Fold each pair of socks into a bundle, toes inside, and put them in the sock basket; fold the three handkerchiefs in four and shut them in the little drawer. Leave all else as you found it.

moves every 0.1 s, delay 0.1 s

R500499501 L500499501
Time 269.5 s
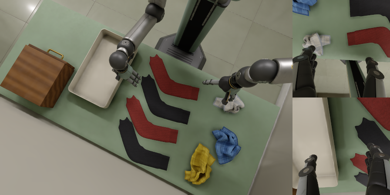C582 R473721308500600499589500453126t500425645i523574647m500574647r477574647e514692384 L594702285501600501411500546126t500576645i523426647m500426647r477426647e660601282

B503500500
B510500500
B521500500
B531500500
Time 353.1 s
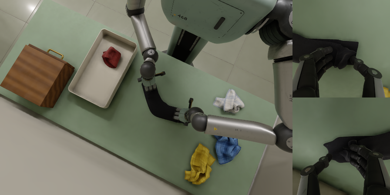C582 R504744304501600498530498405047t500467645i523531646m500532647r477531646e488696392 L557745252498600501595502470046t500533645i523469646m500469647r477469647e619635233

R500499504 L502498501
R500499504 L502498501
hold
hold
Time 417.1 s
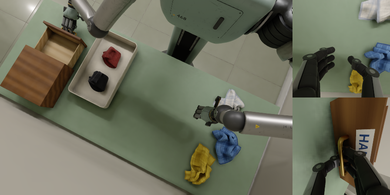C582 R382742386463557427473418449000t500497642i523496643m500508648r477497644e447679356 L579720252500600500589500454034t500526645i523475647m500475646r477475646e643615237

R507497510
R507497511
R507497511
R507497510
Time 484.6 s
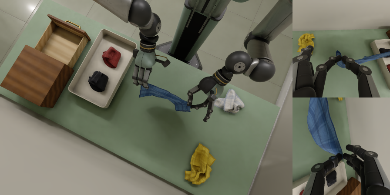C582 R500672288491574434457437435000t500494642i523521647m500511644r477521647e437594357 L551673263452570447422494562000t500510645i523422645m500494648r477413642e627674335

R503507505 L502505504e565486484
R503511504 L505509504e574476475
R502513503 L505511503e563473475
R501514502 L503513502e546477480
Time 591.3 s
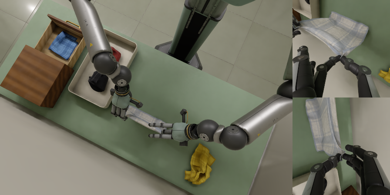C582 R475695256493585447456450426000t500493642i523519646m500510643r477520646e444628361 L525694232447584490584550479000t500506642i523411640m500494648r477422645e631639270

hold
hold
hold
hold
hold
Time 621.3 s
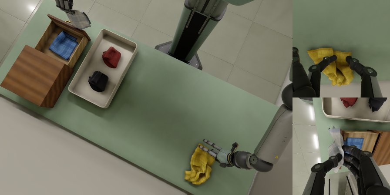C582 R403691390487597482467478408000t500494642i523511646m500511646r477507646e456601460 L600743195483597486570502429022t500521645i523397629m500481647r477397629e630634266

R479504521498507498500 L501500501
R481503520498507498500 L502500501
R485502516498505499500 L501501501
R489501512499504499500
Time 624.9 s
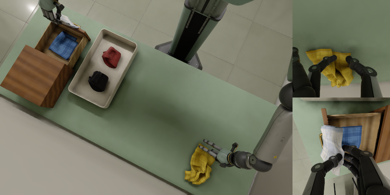C582 R381706383489597478455476414000t500494642i523511646m500511646r477507646e440597441 L600744194483597486570502429022t500521645i523397629m500481647r477397629e628634266

R493511487
R494512487
R495512488 L501499501
R495512488e493505478
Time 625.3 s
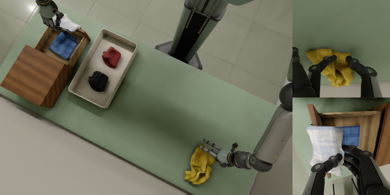C582 R378712378489597478455476414000t500494642i523511646m500511646r477507646e435596431 L600744194483597486570502429022t500521645i523397629m500481647r477397629e628634266

R495513489e493508479 Le498501500
R496514490
R495514489
R495513488
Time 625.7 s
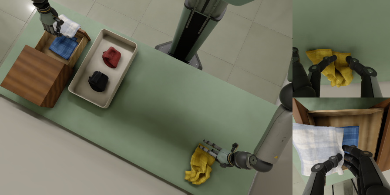C582 R375718372489597478455476414000t500494642i523511646m500511646r477507646e432598422 L600744194483597486570502429022t500521645i523397629m500481647r477397629e629634266

R495513487
R494511487
R494510487
R494510486
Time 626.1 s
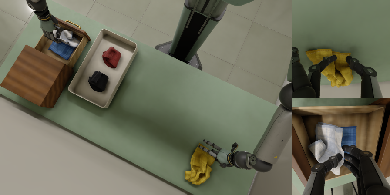C582 R372725366489597478455476414000t500494642i523511646m500511646r477507646e430602413 L600744194483597486570502429022t500521645i523397629m500481647r477397629e629634266

R494510485
R494510486
R494511488
R495512488
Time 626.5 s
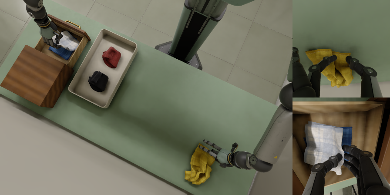C582 R369730360489597478455475414000t500494642i523511646m500511646r477507646e430608403 L600744194483597486570502429022t500521645i523397629m500481647r477397629e629634266

R496512489
R496512491
R497510494
R498507495
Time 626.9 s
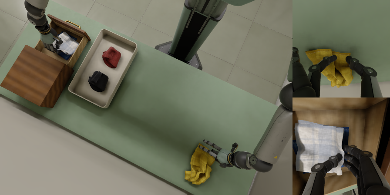C582 R366736356489597478455476414000t500494642i523511646m500511646r477507646e431615394 L600744194483597486570502429022t500521645i523397629m500481647r477397629e629634266

hold
hold
hold
hold
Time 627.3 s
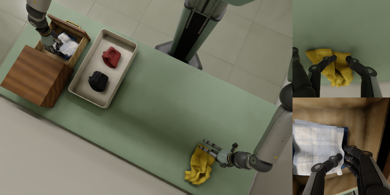C582 R366737355489597478455476414000t500494642i523511646m500511646r477507646e432618391 L600744194483597486570502429022t500521645i523397629m500481647r477397629e629634266

R501499499t500489503i500503500m500503500r500508500 L501500502
Rt500483503i500507500m500507500r500513500 L501501501
R500498498t500478503i500510500m500512500r500514500 L501502501
R500497498t500486501m500510500r500509500 L501502501
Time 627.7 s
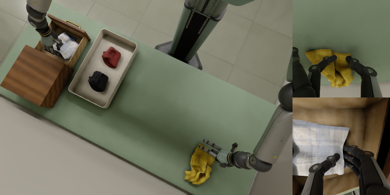C582 R366737354489597478455476414013t500484644i523515646m500515646r477515646e432619391 L600745194482597486570502428022t500521645i523397629m500481647r477397629e628634266

R500497499t500495500m500505500 L502502501
R501496500r500501500 L501501501
R501496500t500502499 L501501502
R501495501t500502500m500499500 L502502502
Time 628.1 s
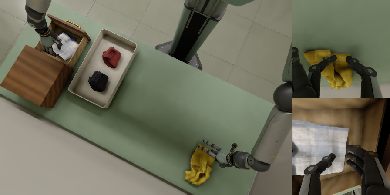C582 R365737353489597478455476414029t500476645i523521646m500522646r477521646e432619390 L600746194482597486570502429022t500521645i523397629m500481647r477397629e624635266

R502492501 L501502502
R502488502 L500501501
R503483504 L501501501
R504479505
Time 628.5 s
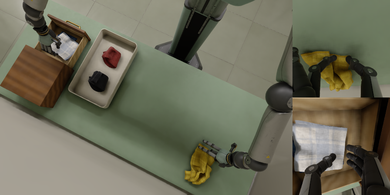C582 R365733354488597478455475414026t500477645i523521646m500521646r477521646e431616392 L600748193482597485570502429022t500521645i523397629m500481647r477397629e617635266

R504477506 L502500503
R505477506 L502500503
R505480506
R505483505
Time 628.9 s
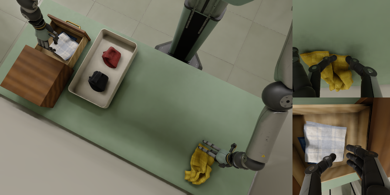C582 R367724356488597478455475414026t500477645i523521646m500521646r477521646e429607400 L601748193483597485570502429022t500520645i523397629m500481647r477397629e614636267

R503489503
Lt500501501
R502499501
R502499501
R502497501t500501500i500499500r500499500 Lt500500501m500502500
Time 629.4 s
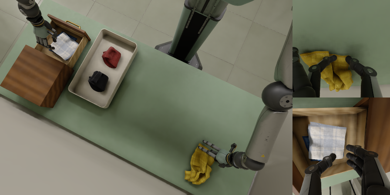C582 R367720357488597478455475414026t500477645i523521646m500521646r477521646e429604404 L601748193483597485570502429021t500520645i523397629m500481647r477397629e614636267

R502489501t500502499 Lt500496500m500505500
R503479501t500506498i500497499m500498500r500497499 Lt500495500m500505500
R505470501t500501500i500501500m500501500r500501500 Lt500495500m500505500
R508465501t500503499i500499500m500499500r500499500 Lt500495500m500505500
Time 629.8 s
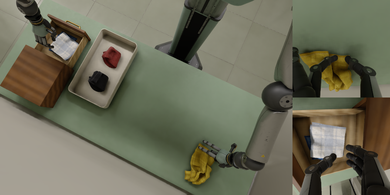C582 R368716358488597478455475414024t500479644i523520646m500521646r477520646e429601407 L601748193483597485570502429016t500518645i523397629m500484647r477397629e614636267

R511468500498501499500t500498501i500500501r500500501 Lt500495500m500505500
R514477499496503498500 Lt500495500m500505500
R519482497494504498500 Lt500495500m500506500
R525485494492503498500 Lt500495500m500506500
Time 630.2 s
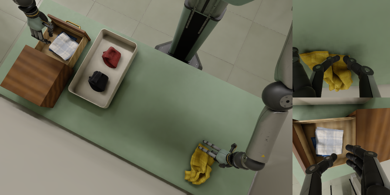C582 R372704357489596475453473416023t500480644i523520647m500520646r477520647e430596417 L601748193483597485570502429005t500513645i523397629m500490647r477397629e614636267

R532486491492504497500m500500501 Lt500495500m500506500
R537486488492504497500 Lt500495500m500506500
R541487486492504497500 Lt500495500m500506499
R544490485492504497500 Lt500495500
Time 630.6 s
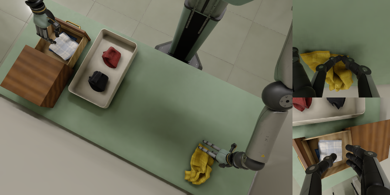C582 R384697353490593465447465422024t500479645i523520647m500520647r477520647e435595430 L601748193483597485570502429000t500509645i523397629m500495648r477397629e614636267

R546491483492504497500 Lt500494500
R548492482492504497500 Lt500494497i500501501m500511495
R549493481492504497500 Lt500483491i500504504m500527485r500505504
R548494481492503498500 Lt500474483i500506505m500540471r500506505
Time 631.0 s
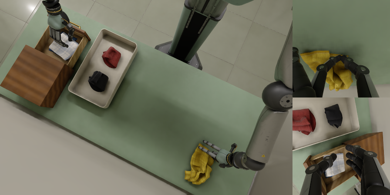C582 R404694346492589455441459431023t500479645i523520647m500520647r477520647e439594439 L601748193483597485570502429000t500507646i523397629m500495649r477397629e614635267

R546496482492503498500e505503506 Lt500472482i500506505m500543467r500506505
R545497482492504497500e502504503 Li500506505r500506505
R541498482492505495500e500503498 Li500506505r500506505
R540500483492505493500 Li500507505r500507505
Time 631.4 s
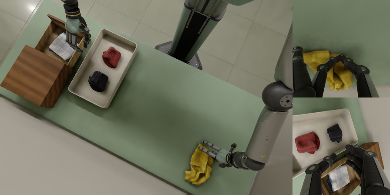C582 R424692337492583445436453439023t500479645i523520647m500520647r477520647e441595442 L601748193483597485570502429000t500506645i523404634m500496648r477404635e614636267

R538499482492505491500 Lr500507504
R537500483493505491500 L501499502r500507504
R538500483493506491500 L501496500499500500500i500504503r500507504
R539500483492506490500 L501495503500500500500i500505503r500507504e500497498
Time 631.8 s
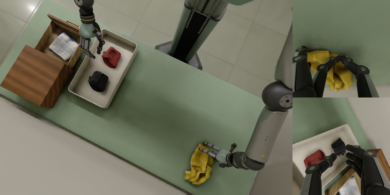C582 R441692329497577437426456450023t500479645i523520647m500520647r477520647e439595439 L601748193483597486570502429000t500506645i523411639m500495648r477413640e614635267

R538500483492505490500 L500496508501500501500t500478487m500537475r500507504e515500500
R537500484492505491500 L500491506t500483491i500502501m500529482r500506503e534502501
R538500483492506491500 L503486500t500487494i500502501m500524487e532502503
R538501483493506491500e490514472 L502487500499500500500i500502501e520500501
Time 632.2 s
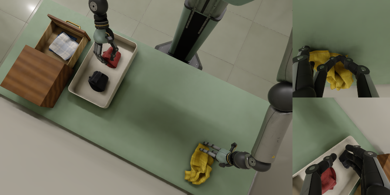C582 R457692320502570428416463462023t500479645i523520647m500520647r477520647e435597431 L600746194482597486570503429000t500506645i523415642m500495648r477420645e622636267

R538502483493506490500e492519471 L500490502t500484491m500529483r500501500e513499501
R539503483492506490500 L499490502t500481490m500532480
R537503482492505491500 L500491502t500499500m500502498r500499499
R538503483492505491500 L500490502i500494496m500501498r500488494
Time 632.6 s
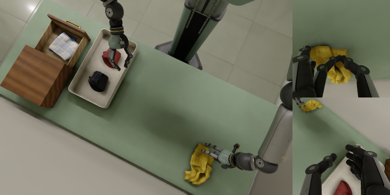C582 R474693312504561421408472474023t500479645i523520647m500520647r477520647e432604419 L601741194482597485570502429000t500506645i523417643m500495648r477423645e631636268

R538503483492506491500 L500490502i500488492r500483490
R538503482492506491500 L500491502t500495498i500487491m500509496r500484490
R538504482492506491500e510539462 L501491502t500490495i500503502m500516492r500503501
R537505483493506491500e515540463 L500491502t500493497i500507504m500512495r500507504
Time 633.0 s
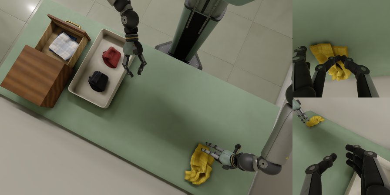C582 R490694304505551414403483484023t500479645i523520647m500520647r477520647e433619404 L600737194482597485570502429000t500507646i523408637m500493648r477408637e635635268

R536505483493505491500e519540469 L500490501t500497498i500507504m500507497r500507504
R532504485493505492500e521536475 L500490501t500499499i500501501m500504498r500500501
R527503489494504493500 L500490502t500499499i500494496r500494497
R519502492496503495500 L500492503i500492495m500505498r500492495
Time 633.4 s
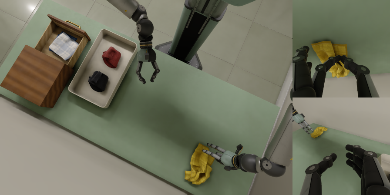C582 R506697296504541409400496493023t500479645i523520647m500520647r477520647e441636390 L600734194482597485570502429000t500507645i523413641m500493648r477414641e638634268

R510501497 L500495502t500497498m500506497
Li500497498r500497498
R499500501 Li500501500m500507497r500499500
Li500502501m500506497r500502501
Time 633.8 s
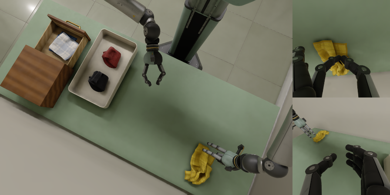C582 R511697293504537407400500496023t500479645i523520647m500520647r477520647e445642387 L601732194482597485570502429000t500507645i523406636m500493647r477406636e639633268

L500498502r500501501
Li500501501
R500499502 Lr500501500
R499500502 Lt500498499i500501501r500498499
